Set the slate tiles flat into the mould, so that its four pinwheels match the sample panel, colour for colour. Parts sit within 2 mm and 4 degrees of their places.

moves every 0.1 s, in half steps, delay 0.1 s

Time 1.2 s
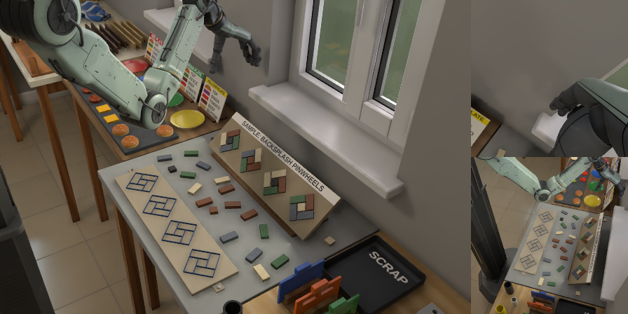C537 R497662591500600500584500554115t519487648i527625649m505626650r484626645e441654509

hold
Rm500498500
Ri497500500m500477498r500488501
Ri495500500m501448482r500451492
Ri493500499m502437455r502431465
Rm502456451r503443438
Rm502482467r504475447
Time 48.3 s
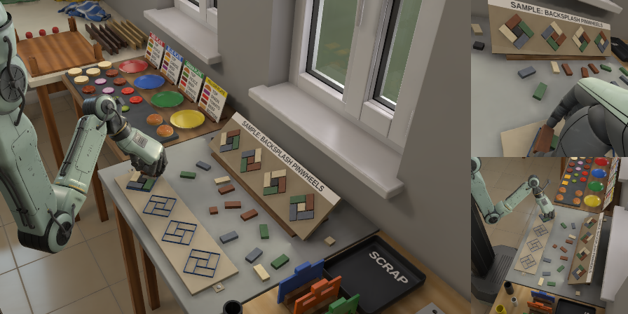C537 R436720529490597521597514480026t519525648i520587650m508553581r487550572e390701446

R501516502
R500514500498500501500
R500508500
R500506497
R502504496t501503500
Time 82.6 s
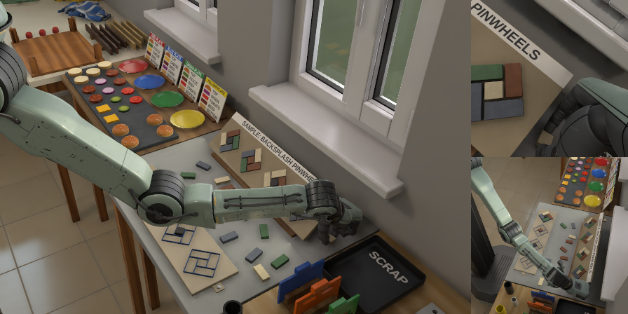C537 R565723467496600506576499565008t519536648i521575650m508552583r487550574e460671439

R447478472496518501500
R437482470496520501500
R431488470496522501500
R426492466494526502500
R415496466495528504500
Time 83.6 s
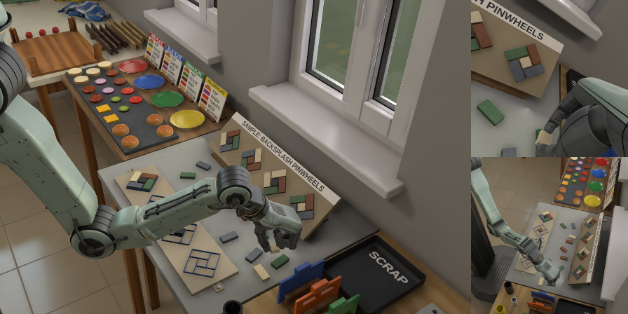C537 R520718450495600500598505520008t519536648i521575650m508552583r487550574e414697439

R385502483495536507500
R386502488495534507500
R394502494495532507500
R410506496495528507500
R433516500495520507500
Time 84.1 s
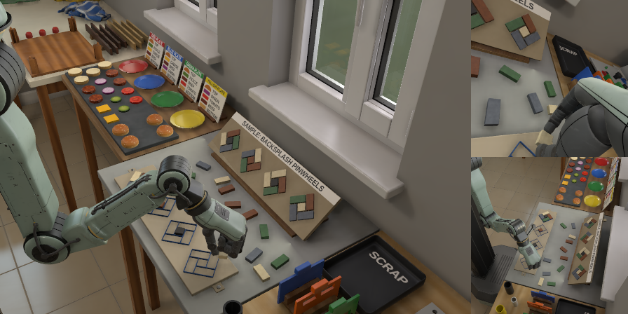C537 R490718446491600498599509487008t519536648i521575650m508552583r487550574e388701439

R457520500498512504500
R482512500500506503500
R496504501500502503500
hold
hold
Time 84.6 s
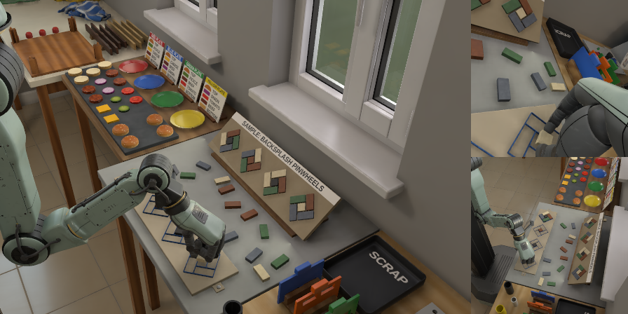C537 R482721446488599497597511479008t519536648i521575650m508552583r487550574e383701438

R500506500
R499514498501500502500
R499514498
R501510502
R503506503
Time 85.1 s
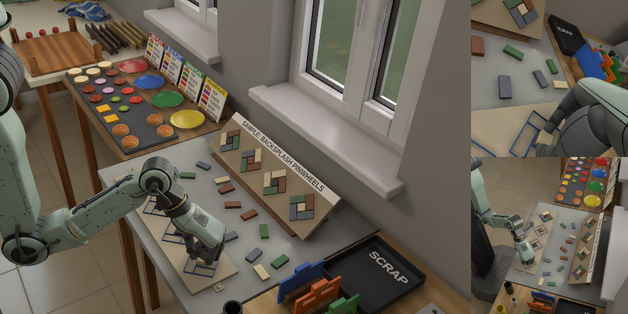C537 R482723446487599498597512479008t519536648i521575650m508552583r487550574e382701438

R503504503500500497500t501502500i500498500
R499504498509500486500t500501500i500499500
R493506495514500477500t500499500i500501500
R493504495511500482500
Ri500502500
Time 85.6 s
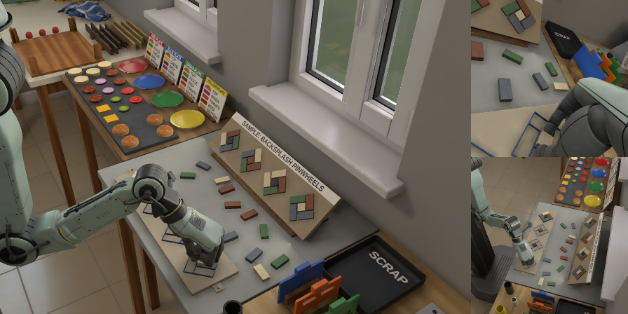C537 R482725446498600504598503479010t519535648i521575650m508552583r487550574e373700437

Rt500499500
Rt500498500i499502500
hold
Ri499502500
Ri500502500m500500501r500500501
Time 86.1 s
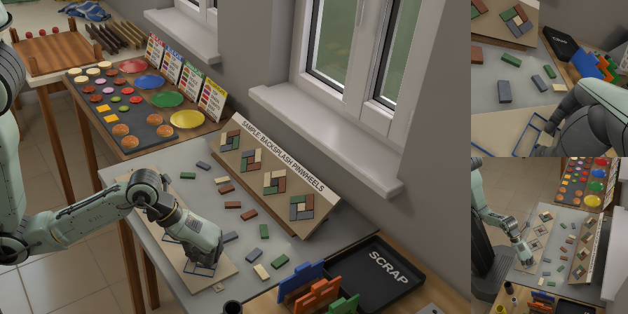C537 R482725446499600505598502480012t519533648i521577650m508552583r487550574e372700437

R500500500i500502500m500500503r500499503
Rt501499500i500502500m500499504r500499504
Rt500499500m500500503r500499504
Rm499500502
Rm499501502
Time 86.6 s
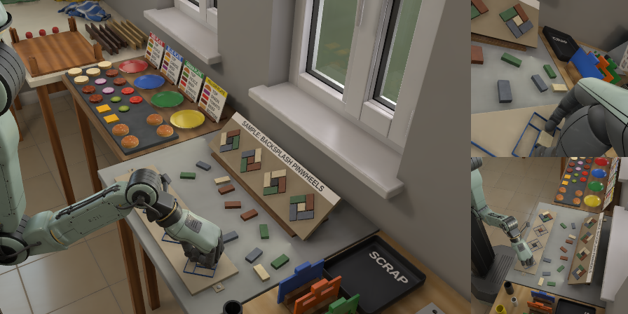C537 R482725446499600505598502480014t519533648i521580650m508552587r487548578e372700437

R500498500r500500501
R500482500t500499500
R503468500500498500500t500497501i499502500m500500501
R515466502500486500500t500493501i499506500
R531476508500472500500t500491500i499509500
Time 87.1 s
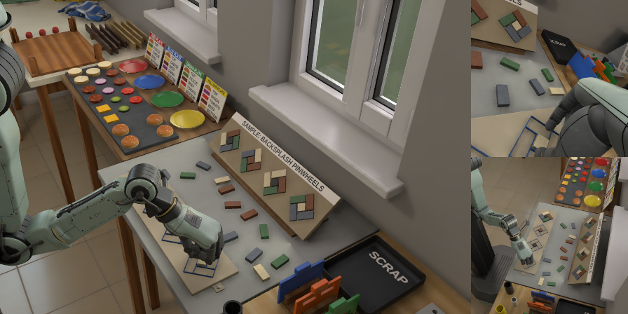C537 R483719447499600505599502484019t519529649i520583650m508552589r487548579e376700438

R547488512500458500500t500490500i499510500
R558496515502446499500
R563498514503442497500i500503500
R563500514503442497500
R564502516502442499500
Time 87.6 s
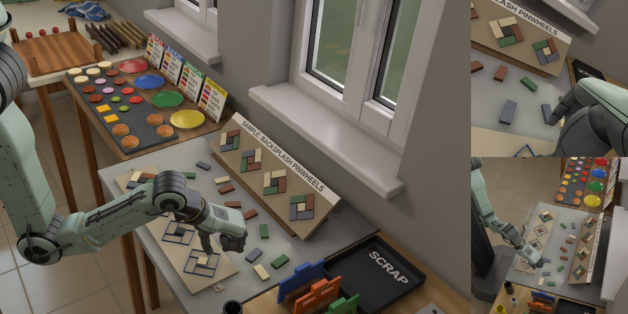C537 R498718450497600505594501533034t519520649i520593650m508552589r487548579e397700438

R564504516502442499500
R559512513503448500500
R550520512503454500500
R538524510503464497500
R524522506502476499500
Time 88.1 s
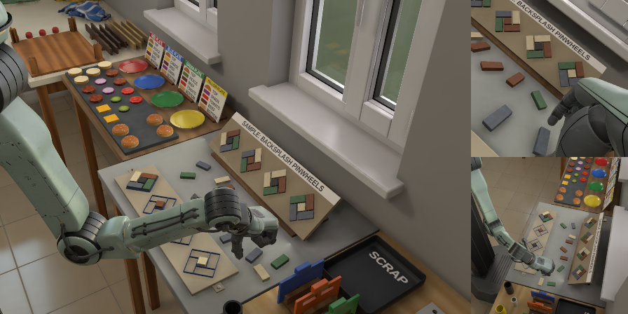C537 R513722454495600505569500572034t519520649i520593650m508552589r487548579e419696435

R511514504
R504504502502498499500
R500500500
hold
R498502501
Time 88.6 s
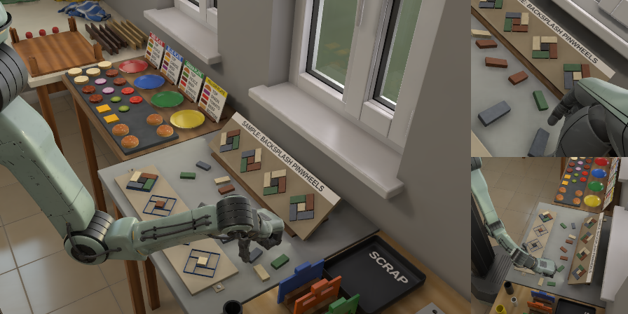C537 R515724454495600506565499576034t519520649i520593650m508552589r487548579e421695435

R498510501
R497518500t500503500i500498500
R497520500t500502500i500499500
R498514501t500506499i500496499m500500499r500500499
Rt500501500i500499500m500500501r500500501
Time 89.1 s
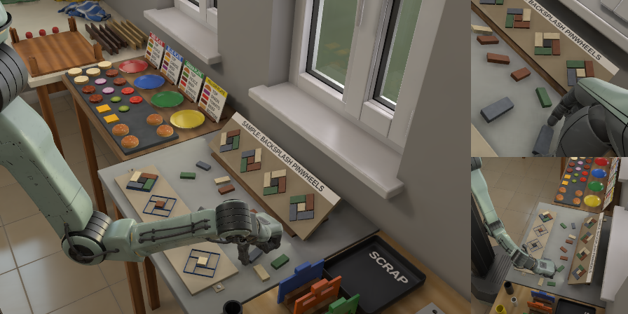C537 R514728455495600506565499576031t519522649i520591650m508552589r487548579e419696435

R500504500m500500501r500500501
Rt500503500i500497500m500500499r500500499
Rt500504500i500495500m500500496r500500496
Rt500505499
R500502500500500500500t500505499i500496499m500500496r500500496
Rt500506499i500496499m500500496r500500497
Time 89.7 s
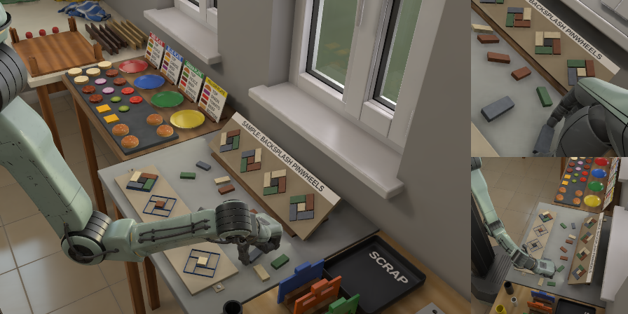C537 R514728454495600505565499576026t519524648i520588650m508552586r487548576e419696435

Rm500500496r500501497
Rr500501498
Rm500501498r500501498
hold
R501500502
R501484502
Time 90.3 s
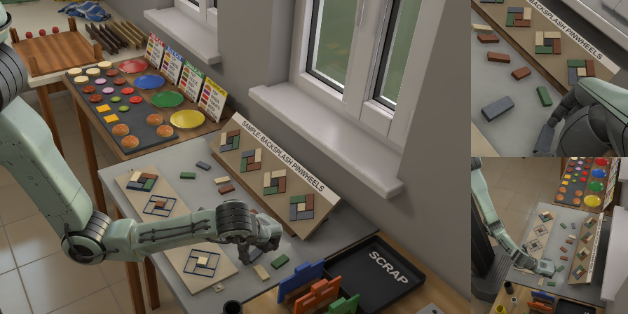C537 R514728454495600505565499576026t519525648i519587649m508553580r487550572e419696435

R497468500500504500500
R485462492501514502500
R471466485501528504500
R455474478501542507500
R445482473501554507500
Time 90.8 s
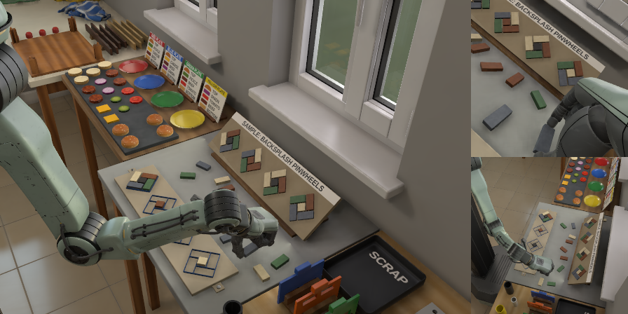C537 R508719452494600507580501560026t519525648i519587649m508553580r487550572e413698435

R441490469504558507500
R441496469504558507500
R441500469504558507500
R441502469504558507500
R444504472505552506500
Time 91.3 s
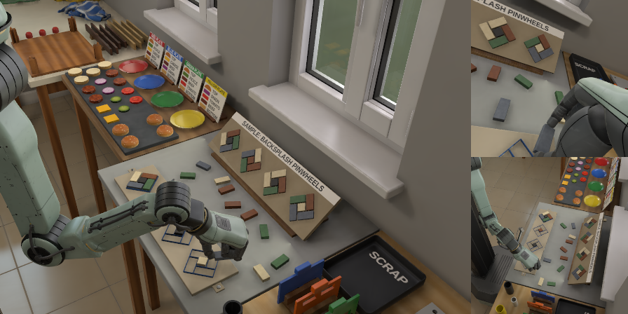C537 R492718443493599515599505509026t519525648i519587649m508553580r487550572e391701438

R452506475504546505500
R465514480503536503500
R477520488503524503500
R488514495
R496504498498502501500
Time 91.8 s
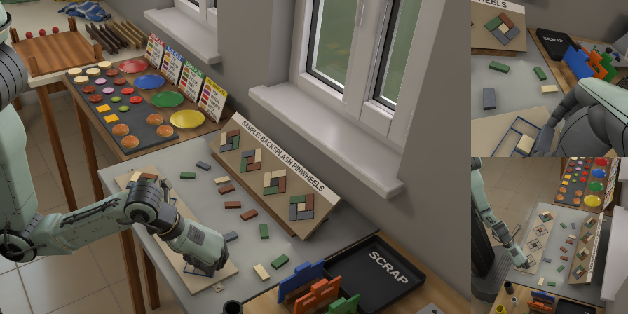C537 R483721439496598521598508480026t519525648i519587649m508553580r487550572e378700440

hold
hold
R501506504489498502500
R502514506480498504500
R501514504485498505500
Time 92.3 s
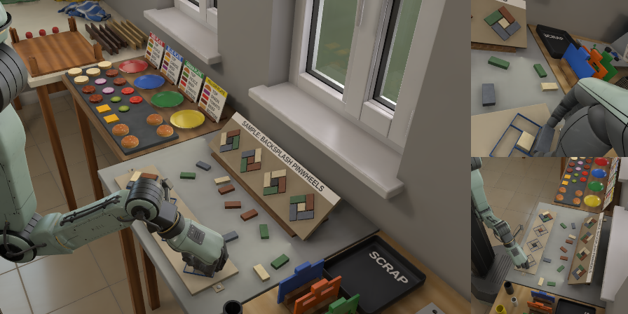C537 R483722439494599512598508480026t519525648i519587649m508553580r487550572e378700439

R501510502
R502506499
R502504496499500498500t500503500
R500506500489500494500t500501500i500499500
R497508505481500490500t500500499i500501500
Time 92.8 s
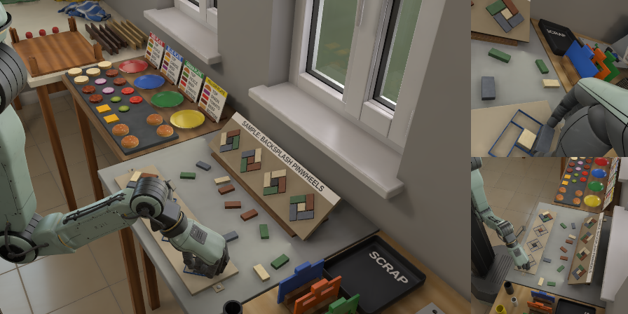C537 R483725439495600507598506480027t519524649i519587649m508553580r487550572e377700439

R497504505485500492500t500500499
Ri500502500
Rt500499500i500502500
Rt500497500i500504500
hold
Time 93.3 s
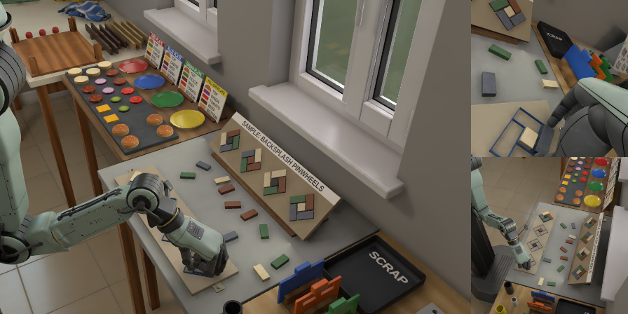C537 R483725439499600500598501479030t519523648i519589649m508553580r487550572e374700438

Ri500504500
hold
hold
hold
R500484500t500500501
R503468500500502500500
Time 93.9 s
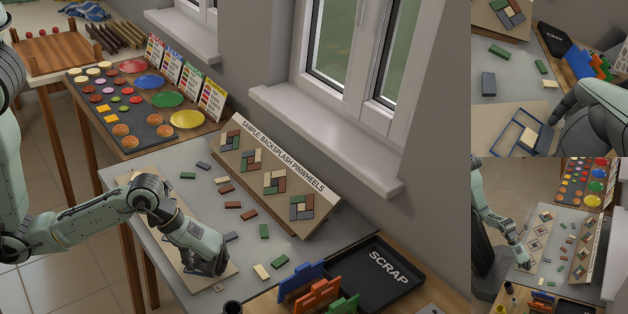C537 R483724439499600500598501479033t519521648i519593649m508553580r487550572e374700438

R520466501502514499500t500499500i500499500m500499503r500499503
R541472501503528500500t500499500m500499506r500499505
R564486500503542500500m500500507r500499506
R579496500503554497500m500500505r500500504
R584502502502558496500m500500503r500500503
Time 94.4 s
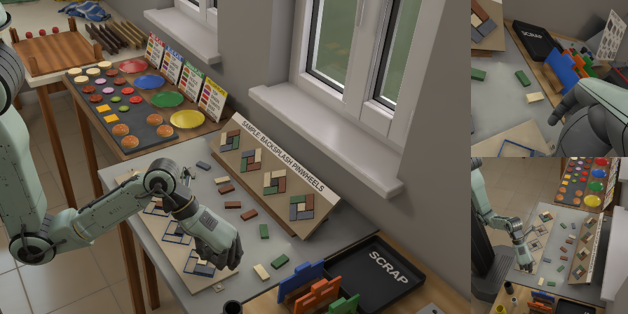C537 R496718439501600503587501450033t519520648i519592649m508552588r487548578e392701439

R582504503502558496500
R576512503502554496500m500500501
R567520500500546494500
R551524501499534496500
R533522501500524497500
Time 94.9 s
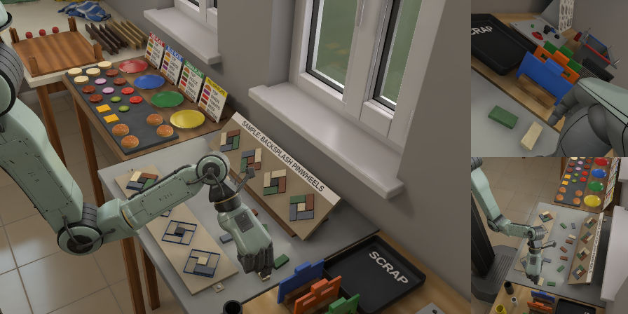C537 R516722440505600503555499416033t519520648i519592649m508552589r487548579e414697444

R514512501
R503504500
hold
hold
R501510502
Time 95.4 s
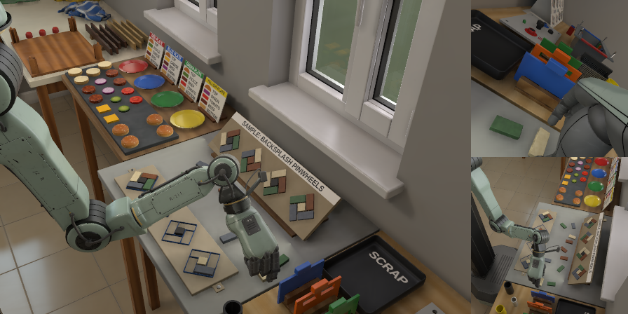C537 R518724440506600503550499414033t519520648i519592649m508552589r487548579e416697445

R501520502500502500500t500501500
R501518502t500504500i500496500
R500512500
R500508500t500501500i500500501
Rt500504500i500497500m500500498r500500498
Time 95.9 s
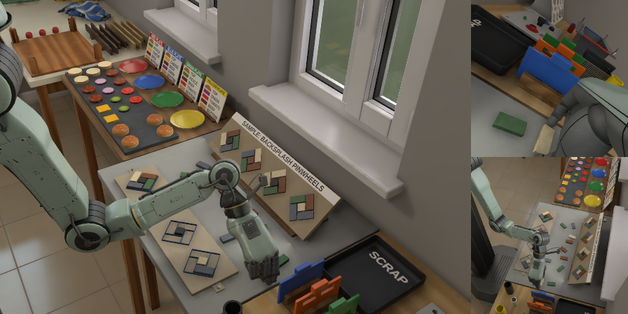C537 R518728440506600503550499413029t519523648i520590650m508552589r487548579e416697445

Rm500500496r500500496
Rt501505500i501495500
Rt501505500m500500496r500500496
Rt501506500i500496500m500500496
Rt501506499r500501497
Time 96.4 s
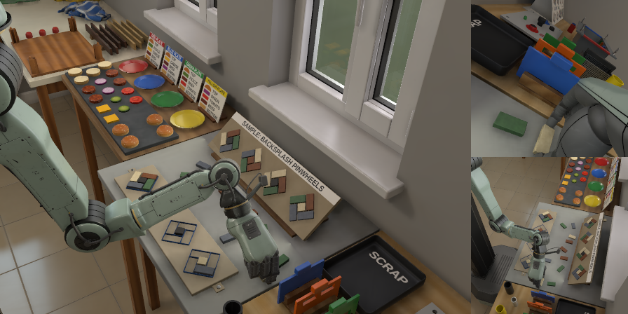C537 R518728440506600503550499413026t519524649i520587650m508552583r487549574e416697445

Rt501507499i500495499m500501497
Rr500501498
hold
R499500498
R500486500
R495468504500498500500
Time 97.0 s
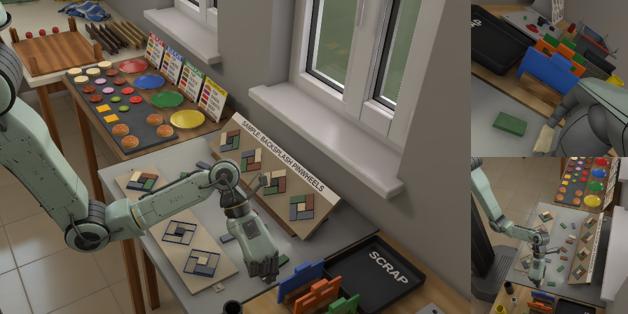C537 R518727440506600503550499413026t520525649i520587650m508553580r487550571e416697445

R478462517500488500500
R455466534500478503500
R430474553500468506500
R415480566501458507500
R407490570499454508500
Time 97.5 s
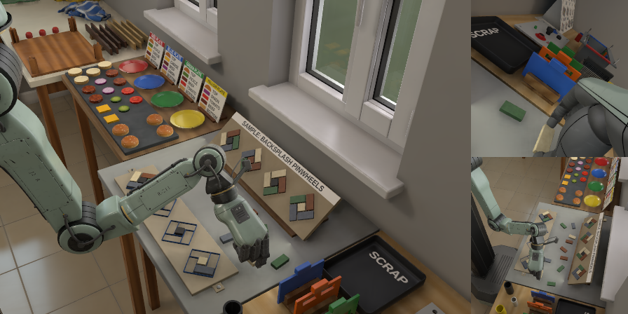C537 R506719449503600503566500425026t520525649i520587650m508553580r487550571e405699444

R407498573499454508500
R407500573499454508500
R407502573499454508500
R413502568498456510500
R424504558499462508500
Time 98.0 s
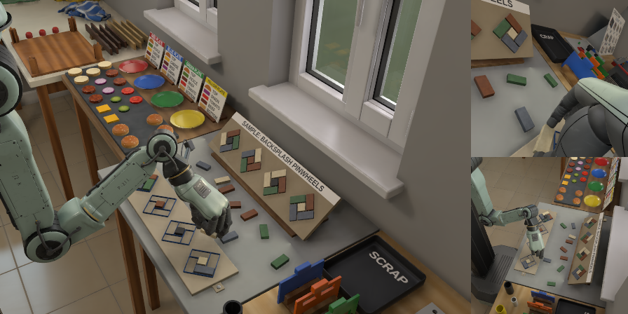C537 R480718469496600501591504460026t520525649i520587650m508553580r487550571e387701438

R443512544500472506500t499506499
R462520530500480506500
R482514516
hold
hold
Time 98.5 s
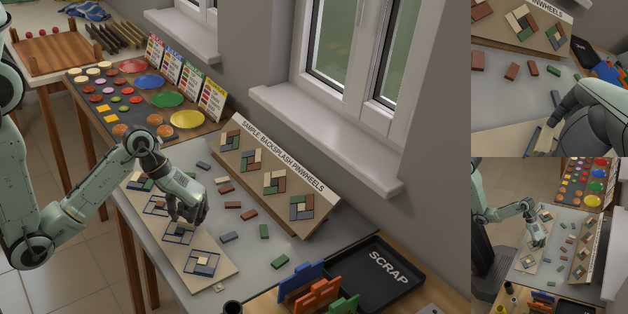C537 R469721478492600498597508478026t519525649i520587650m508553580r487550571e383701435

R500500500
R498502501
R498508501
R500512500502502499500
R500512500
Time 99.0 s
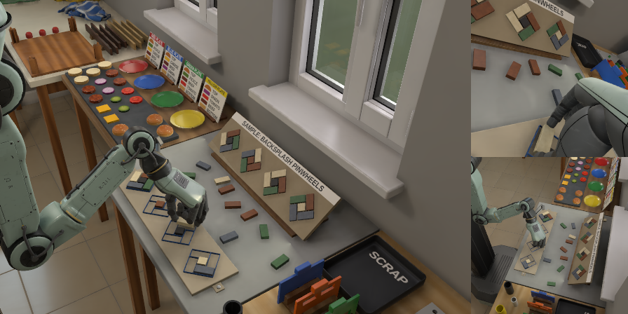C537 R469722478492600499597508477026t519525649i520587650m508553580r487550571e382701434

R500510500
R503506503
R505504503500500497500t501504500i501496500
R502504499506500489500t500501500i500499500
R495506494514500483500t500501500i500501500
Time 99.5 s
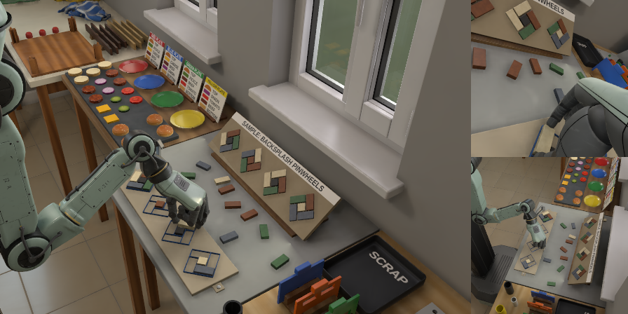C537 R469724478495600501597505477027t518524649i520586650m508553580r487550571e379700432

R493504495511500488500t500501500
Rt500500499i500502500
R501502502t500499500
Rt500497500i500503500
Rt500496500i500503500
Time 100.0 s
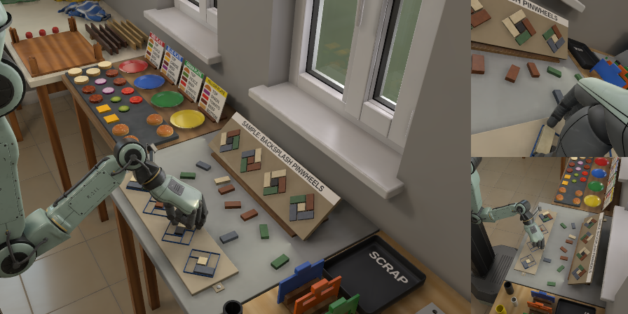C537 R469725478501600506597501477030t518523649i520590650m508553580r487550571e375699429

hold
Rt501498500m500499504r500499504
Ri500501500m500499506r500499506
Rm500500507r500499506
Rm500500505r500500504
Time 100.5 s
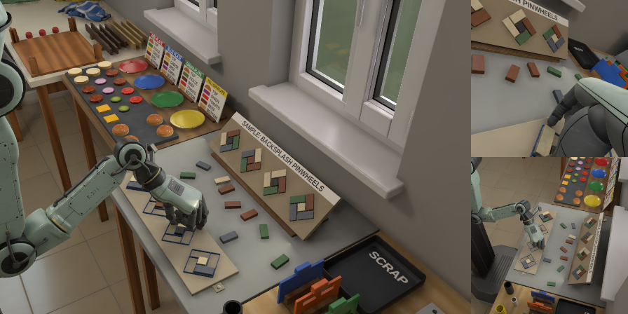C537 R469725478501600506597501477034t519519649i519592650m508552586r487549577e375699429

hold
Rr500500502
R500496500m500500501
R500482500
R503468503
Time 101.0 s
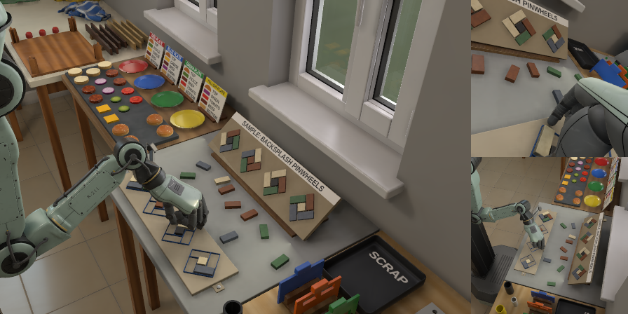C537 R469723478501600506597501477034t519519649i520593650m508552589r487549580e375700429

R517468514502494499500
R538478528500490500500
R556488544500486500500
R570496553502482499500
R575502556502480499500
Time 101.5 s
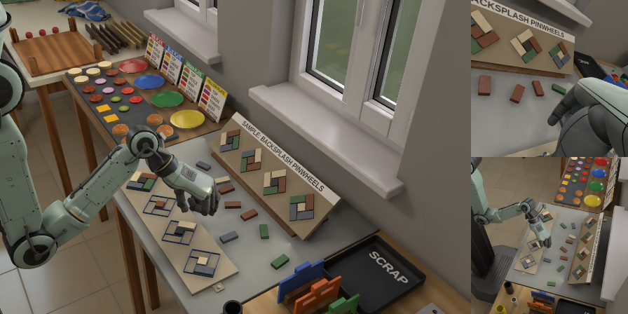C537 R481718487500600506599500488034t519519649i520593650m508552590r487549580e387701438

R575504556500478497500
R567512553500480497500
R559520547502484499500
R546524534502488499500
R531524523503492497500
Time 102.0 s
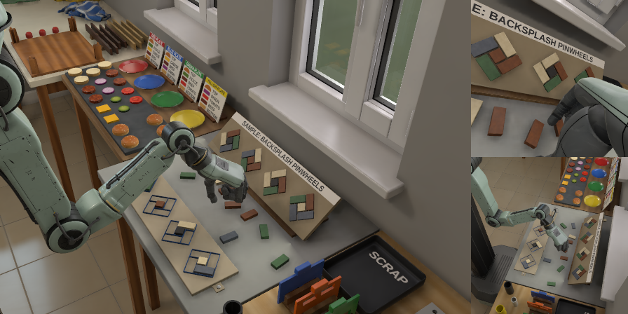C537 R498722500499600506600500505034t519519649i520593650m508552590r487549580e402699448

R515516511
R503504503
hold
hold
R500510500
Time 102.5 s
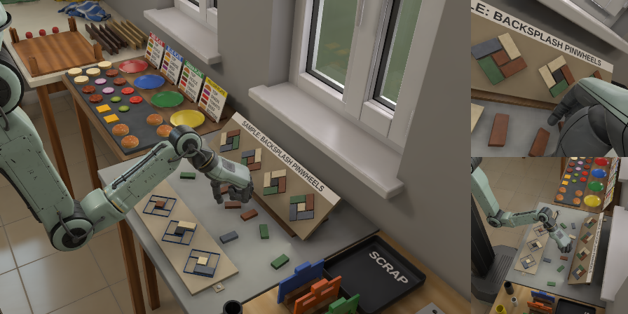C537 R500724502500600507600499506034t519519649i520593650m508552590r487549580e402699448

R500520500t501502500i500498500
R498520501t501501500i500499500
R498514501t500504500i500496500m500500499r500500499
Rt500501500i500499500m500501500r499500500
Rr499500500
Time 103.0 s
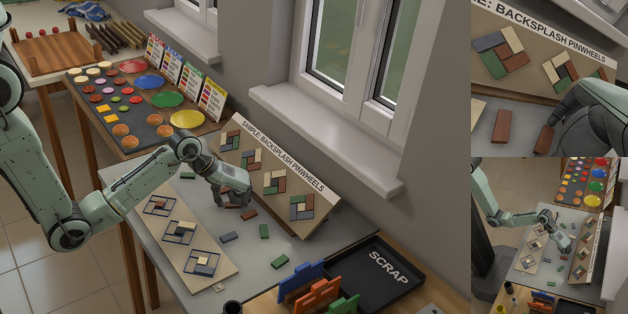C537 R500728502500600507600499506032t519521649i520590650m508553589r486549580e401699447

Rt500505499i500496499m500500499r500500499
Ri500495499m500500496r501500496
hold
R500502500t500504500i500497500m500500496r500500496
Rm500500496r500500497
Rm500500496r500501497
Rt500505500i500496500m500500497
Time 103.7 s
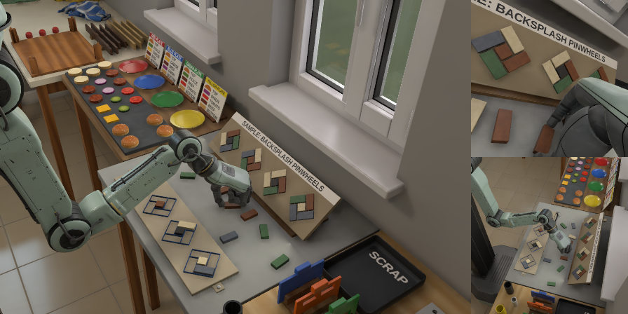C537 R500728502500600507600499506027t520524648i520587650m508553583r487549574e401699447

Rr500501498
Ri501496500
R500494500t500506499i501495499
R500476500
R489464499497502500500
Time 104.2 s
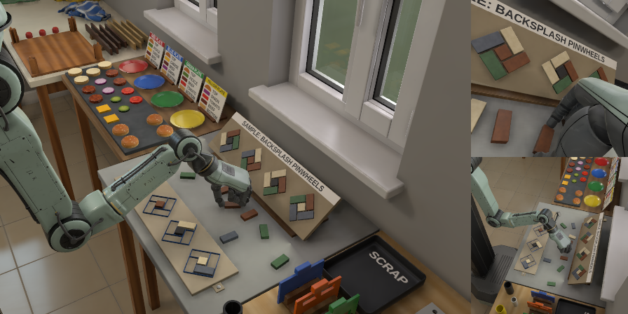C537 R500725502500600507600499506026t519525649i520587650m508553581r487550571e402699448

R466464495496504501500
R443470489495508504500
R419478483494512505500
R406486481494516505500
R404494480492516507500
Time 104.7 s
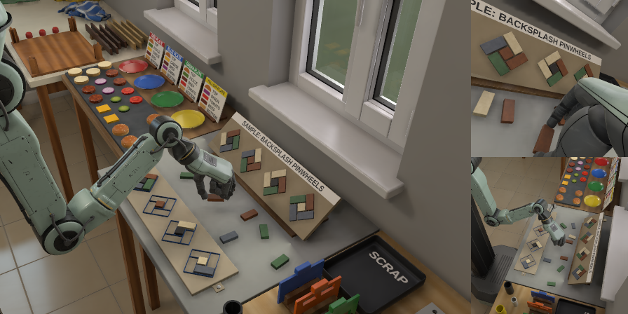C537 R482718498499600503600501497026t519525649i520587650m508553580r487550571e394700444

R404500480492516507500
R405502482492516507500
R408502482494514508500
R416502483494512508500
R432506485495510507500
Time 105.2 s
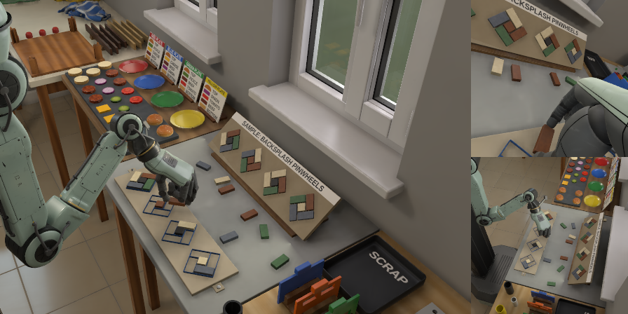C537 R457718493494600498598505483026t519525649i520587650m508553580r487550571e385701435

R451516489495508507500
R471520494497506505500
hold
hold
hold
